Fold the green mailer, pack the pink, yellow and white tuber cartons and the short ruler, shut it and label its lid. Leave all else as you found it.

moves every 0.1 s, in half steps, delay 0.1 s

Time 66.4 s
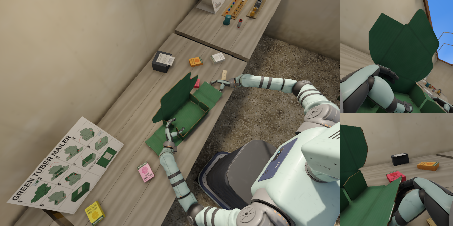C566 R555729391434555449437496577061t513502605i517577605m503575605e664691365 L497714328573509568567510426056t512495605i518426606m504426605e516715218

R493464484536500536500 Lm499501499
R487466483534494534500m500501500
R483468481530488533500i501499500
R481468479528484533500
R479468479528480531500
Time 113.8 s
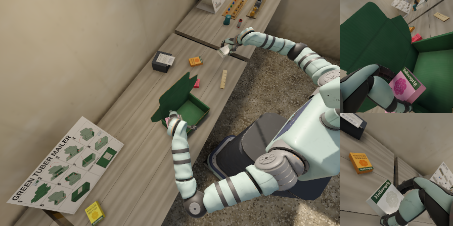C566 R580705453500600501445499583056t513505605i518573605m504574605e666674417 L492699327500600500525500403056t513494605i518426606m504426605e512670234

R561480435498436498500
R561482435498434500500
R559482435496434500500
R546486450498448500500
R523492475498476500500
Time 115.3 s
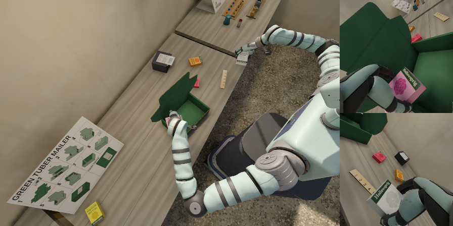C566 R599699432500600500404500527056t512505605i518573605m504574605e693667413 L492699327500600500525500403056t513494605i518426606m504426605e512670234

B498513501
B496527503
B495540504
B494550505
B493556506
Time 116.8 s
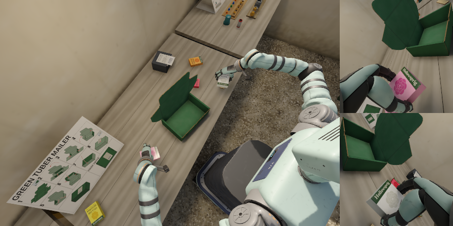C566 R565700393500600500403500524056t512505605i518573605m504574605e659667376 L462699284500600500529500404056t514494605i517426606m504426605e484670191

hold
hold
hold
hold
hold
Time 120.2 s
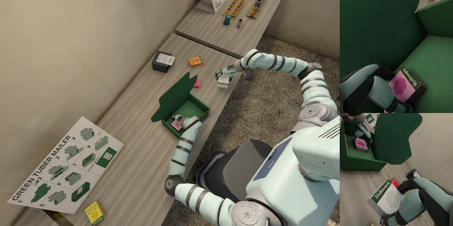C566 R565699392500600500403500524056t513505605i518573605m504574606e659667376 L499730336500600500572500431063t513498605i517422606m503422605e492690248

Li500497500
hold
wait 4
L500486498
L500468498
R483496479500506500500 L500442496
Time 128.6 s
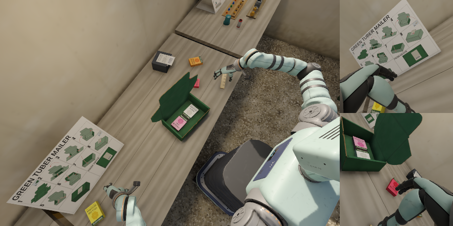C566 R564699393500600500403500524075t512496605i518584606m504583606e658667376 L424703244498599513598505480078t513506604i517415606m503415605e493663173

L430504417506438498500
L430504419506436498500
L430506419506436500500
L428510423504438500500
L429518433504442500500
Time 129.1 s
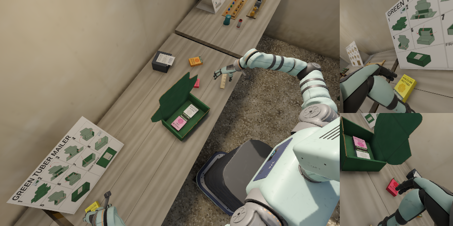C566 R564699393500600500403500524075t512496605i518584606m504583606e658667376 L404705222491598517592501538078t513506604i517415606m503415605e490665177

L434542467504458500500
L444560501502476502500
L469540512498490502500
L492510506
hold
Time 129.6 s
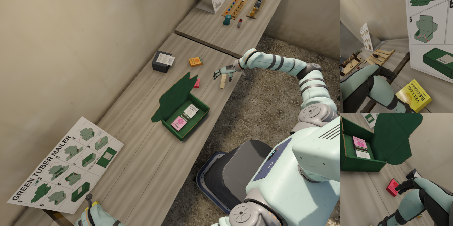C566 R564699393500600500403500523075t512496605i518584606m504583606e658667376 L390716217488598516579499561078t513507604i517415606m503415605e483672194

hold
hold
hold
L500522496
L500546492
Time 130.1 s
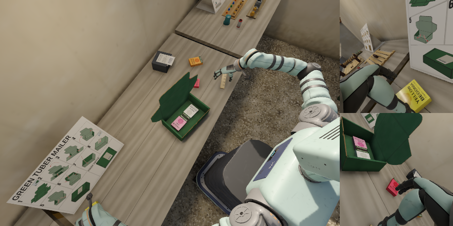C566 R564699393500600500403500524075t512496605i518584606m504583606e658667376 L390716217487598516579500561078t513507604i517415606m503415605e483672194

L500550494
L502546498
L504536500
L504526500
L502512500
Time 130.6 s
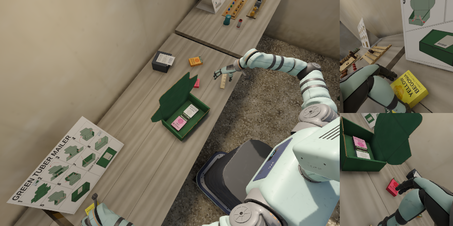C566 R564699393500600500403500524075t512496605i518584606m504583606e658667376 L389729216488598516579500561078t513507604i517415606m503415605e484677197

hold
hold
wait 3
L504494498
hold
hold
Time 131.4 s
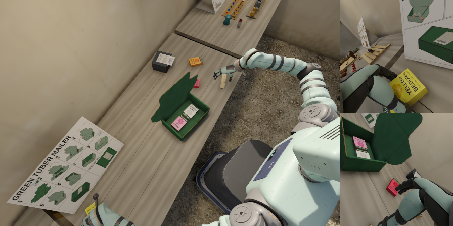C566 R564699393500600500403500524075t512496605i518584606m504583606e658667376 L389730216487598516579500561078t513507604i517415606m503415605e484677198

hold
Rm500499500
Rt500498500i498501500m500486498
Rt501496499i497504499m500465486
Rt501495499i496505499m501460470
Rt501496499i497504499m501469461
Rt500497499i498502499
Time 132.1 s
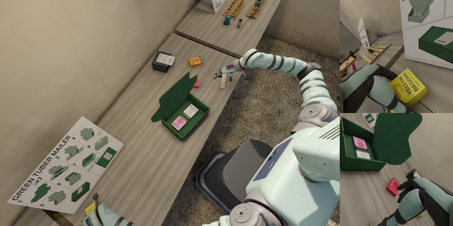C566 R564699393500600500403500524062t513491604i514588604m504545585e658667376 L389730216487598516579500561078t513507604i517415606m503415605e484677198

hold
Rm500499495
hold
hold
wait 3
R527508523t500508501i500491501 Lt500496500i500502500m500504500
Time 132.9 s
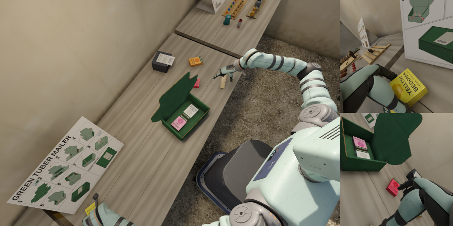C566 R564699393500600500403500524061t513490603i513589604m505537563e658667376 L389730216487598516579500561078t513507604i517415606m503415605e484677198

R552518547500502500500t500512497i500485493 Lt500490500i500507500m500510500
R561522555t500515491i500484489 Lt500489500i500509500m500512500
R559524555500504500500t500513487i500488487 Lt500490500i500509499m500512500
R549532558t500511489i500492492 Lt500491500i501509500m500505500
R537540556502502500500t500504494i500497497 Lt500497500i500498500m500501500
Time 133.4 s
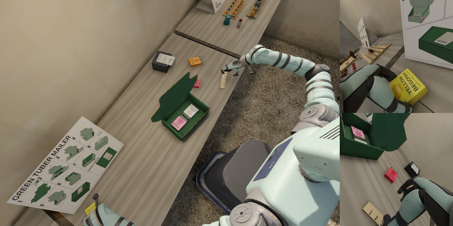C566 R577705406500600499403500526033t513507594i513569593m505537563e666666373 L390730216487598516579500561058t513497605i517425606m503426606e484677198

R508552550t500503498i500498500 Lt500489500i500502501m500503500
R486556539i500497500m500500499 Lt501481499i500508500m500506499
R485534521t500504500i501495499m501500498 Lt501479499i500512500m500508499
R494508504t500502500i500500499m501500500 Lt501479498i500513499m500509498
Ri500502500 Lm500510499
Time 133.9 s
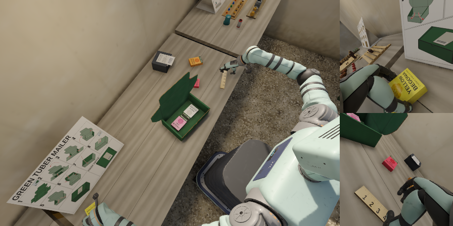C566 R577717417500600500403500526025t513513591i514563591m505537562e662674373 L389730216487598516579500561056t513494605i518425606m503425605e484677198

Rm500500501
L502488500m500509499
R500498500 L502478500
L502460500
L504440498500502500500
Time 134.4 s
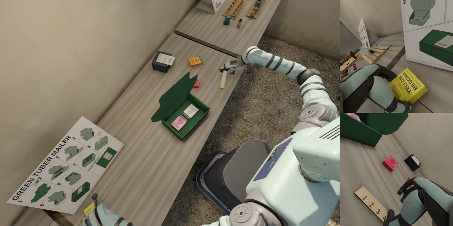C566 R577717416500600500403500526026t513513591i513566591m505537563e662674373 L389727216488598516579500561056t513494605i518426606m503426605e484677197

L514420491
L525410489500504500500
L542420508500520500500
L558438535502538500500e523466439
L567462555502550498500
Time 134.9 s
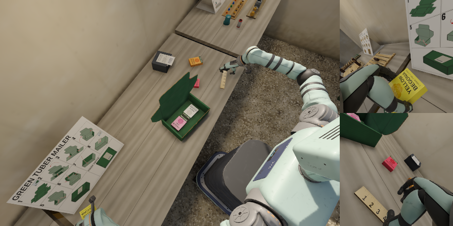C566 R577717416500600500403500526026t513513591i513566591m505537563e662674373 L396707217488598517585501552056t513494605i518426605m503426605e486669186

L569480567500556498500
L570488571500558498500
L570490573502558498500
L570490573502558498500
L572490573502558498500
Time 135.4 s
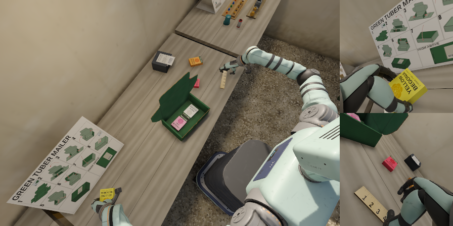C566 R577717416500600500403500526026t513513591i513566591m505537563e662674373 L415703236499598520600501502056t513494605i518426605m503426605e492664175

L572492573502558498500
L570492573502558498500
L568490573502558498500
L570490575502560500500t499479498m501509499
L570490575502560500500e485524529
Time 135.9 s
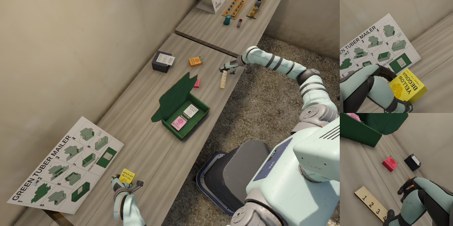C566 R577717416500600500403500526026t513513591i513566591m505537563e662674373 L434701256510598517586500450056t513494605i518426605m503426605e492665175

L570490575502558498500e482526537
L570490575502558498500e478524543
L570490575502558498500e477524551
L572490575502558498500e475524559
L565490569502554500500t502479498i499511500
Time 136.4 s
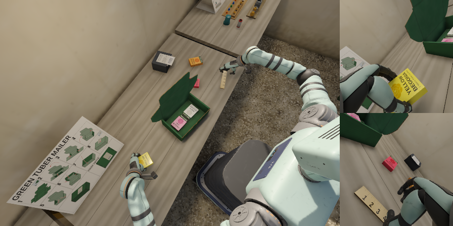C566 R577717416500600500403500526026t513513591i513566591m505537563e662674373 L454700276518598509547500412055t512494605i518426605m504426605e487671185

L542494542500534500500
hold
L504496502
hold
L500496498502500500500
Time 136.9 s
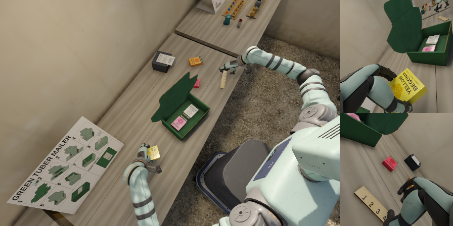C566 R577717416500600500403500526026t513513591i513566591m505537563e662674373 L461699284520598505528500404056t513494605i517426606m504426605e484673193

hold
R502518500
R502556502
R500572502500498500500
R500560500
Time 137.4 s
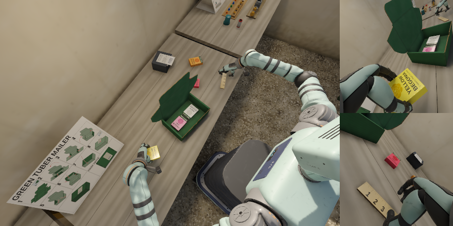C566 R577726417500600500403500526026t513513591i513566591m505537563e661678372 L461699284520598506528500404056t513494605i517426606m504426605e484673193

R502544498
R502532496 L502498498
R502520498
hold
hold
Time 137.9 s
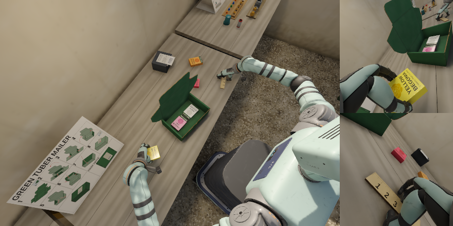C566 R577735417500600500403500525026t513513590i513566591m505537563e659684370 L461699284520598506528500404056t513494605i517426606m504426605e484674193

hold
Rt500502500i500498501
Rt500505500i500495501
hold
hold
R504502498i501495500
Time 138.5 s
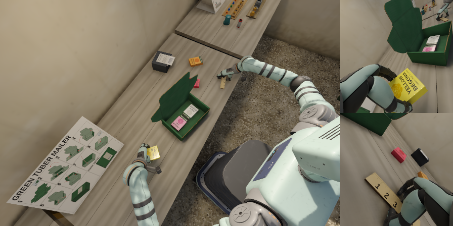C566 R577735417499600500403499525020t513517590i514563591m505537563e659684370 L461699284520598506528500404056t513494605i517426606m504426605e484674193

Rt501501500
Rt501501500i501495500
Rt501502500i500496501
Rt501503500i500496501
Rt500500501i499501501 Lt502479498i499512500m500509499
Rt500501500i500499500m500500499
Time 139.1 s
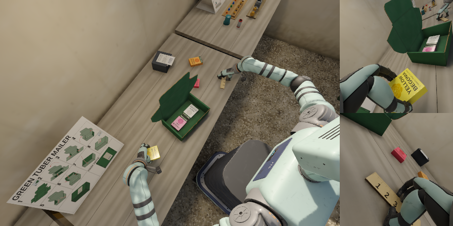C566 R577735417499600500403499525015t514519590i514558591m505537563e659684370 L461699284520598506528500404056t513494605i517426606m504426605e484674193

Rt500503499i500497499m500500497
hold
Rt501504499i501495499m500500497
Rt500503499m500500497
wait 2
Rm500500497
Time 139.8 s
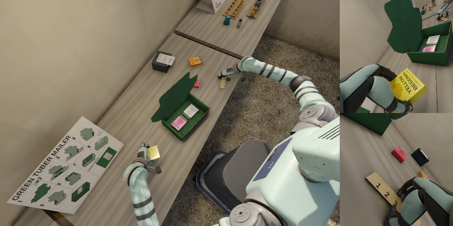C566 R577736417500600500403500525014t514521590i515557591m505537557e659684370 L461699284520598506528500404056t514495605i517426606m504426605e484674193

hold
hold
Rt500503499m500500498
R502494498
R502484498
R502474500m500501499
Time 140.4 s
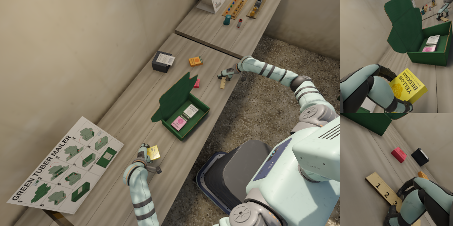C566 R577735417500600500403500525014t514521590i515557591m505537554e659684370 L461699284520598506528500404056t514495605i517426606m504426605e484674193

R502468500e498492504
R500462498
R502452496 Lt500479498i500512500
R509432490
R513416477
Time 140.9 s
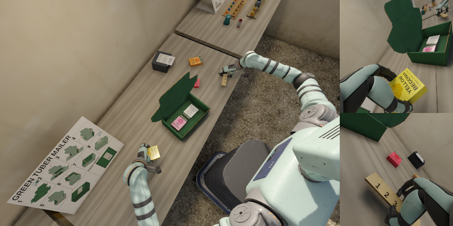C566 R578725416500600500403500525014t514521590i515557591m505538553e660680371 L461699284520598506528500404056t514495605i517426606m504426605e484673193

R500418460
R481426447
R463438438498498500500
R451450432
R447456433500498500500
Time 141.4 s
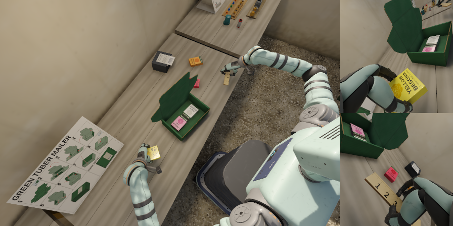C566 R573705404500600500403500525014t514521590i515557591m505538553e665668373 L461699284520598506528500404056t513495605i517426606m504426605e484673193

R449460436500496500500
R470474459
hold
R502496496
hold
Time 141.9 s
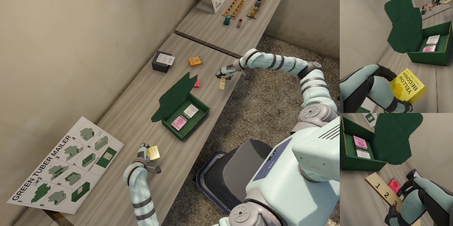C566 R564699393500600501403500523014t514521590i515557591m505538553e659666377 L461699284520598506528500404056t513495605i517426606m504426605e484673193

L506496504
L532498530500490500500
L559498559500482500500
L572498573500478500500e489518553
L574498574500478500500
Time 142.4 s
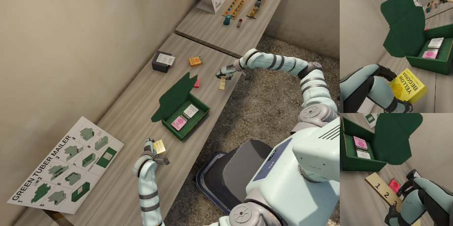C566 R564699393500600500403500523014t514521590i515557591m505538553e659666377 L469699293519598507537500407056t513495605i517426606m504426605e483674196

L574498574502478500500
L572498573502478500500
L572498571502478500500
L574498572502478500500e503520598
L574498572500478500500e509520604
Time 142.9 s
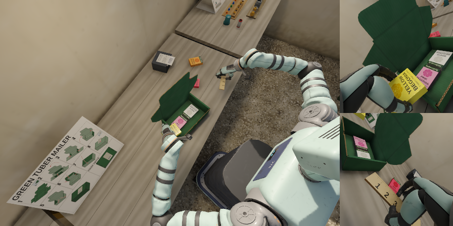C566 R564699393500600500403500523014t514521590i515557591m505538553e659666377 L489700314517598511556500417056t513495605i517426606m504426605e480678217

L572498573500478500500
L568502575502478500500
L560508577502480500500
L540528578500488500500
L518550571
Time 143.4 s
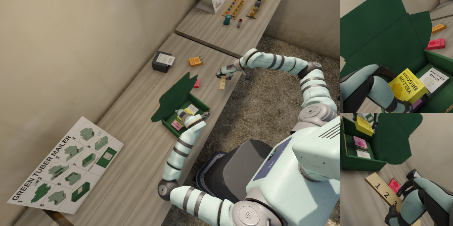C566 R564699393500600500403500523014t514521590i515557591m505538553e659666377 L507702336514598514571500430056t513495605i517426606m504426605e485681246

L504574544502498500500
L499588516
L498570500
L500542496t499479498
L500524496
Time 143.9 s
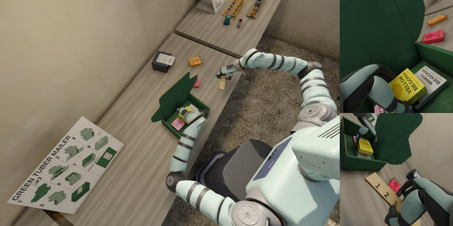C566 R564699393500600500403500523014t514521590i515557591m505538553e659666377 L508721345514598514572500431056t513495605i517426606m504426605e493689252

L498514496
L498506496
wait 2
Lt501490500i500506500m500505500
Lt499500500i500501500m500501500
Lt500501500i500499500m500499500
Lt500501500i500498500m500498500
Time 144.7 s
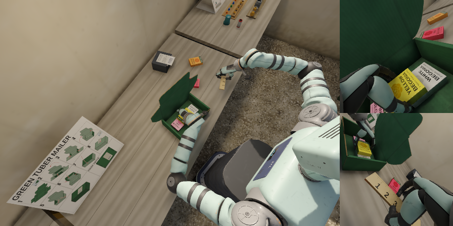C566 R564699393500600500403500523014t514521590i515557591m505538553e659666377 L508724345514598515572500431058t512496605i518425606m504425606e494691251

Lt500501500i500498500m500498500
Lt500502500i500497500m500497500
Lt500508500i500493500m500493500
Lt500507500i500494500m500494500
Lt501505500i500497500
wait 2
